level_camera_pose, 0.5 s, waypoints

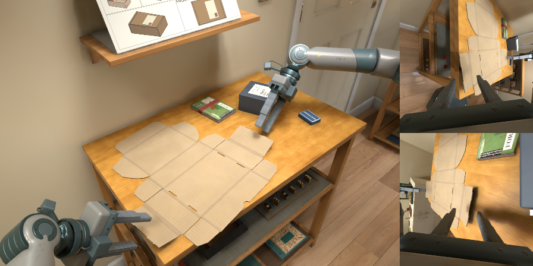R 194 615 805, -47 71 -52, 48 71 52, 64. L -165 615 408, 47 71 53, 47 -71 52, 64. Base. Camera 668, -2 62 78, 100 3 0
R549654451453571448548571552064 L459654352547571553547429552064 B500500500

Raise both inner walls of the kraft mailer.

R544657446 L464657358
